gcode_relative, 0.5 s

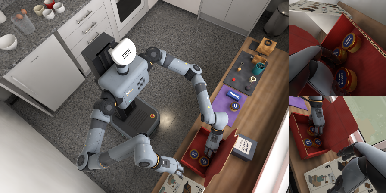R 545 -264 250, 12 -17 -98, 84 54 1, 96, tips 17 -13 122, 29 106 123, 6 107 125, -18 107 121. L 687 5 51, 30 -1 -95, -16 98 -6, 69, tips 17 -4 124, 27 -90 125, 6 -90 125, -13 -40 66. Base. Camera 535 -339 1175, -31 30 -90, 79 61 -6

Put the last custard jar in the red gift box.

T2 G91 G1 X-18.1 Y33.6 Z78.3 A0.3 B-0.4 C6.5 S69.4
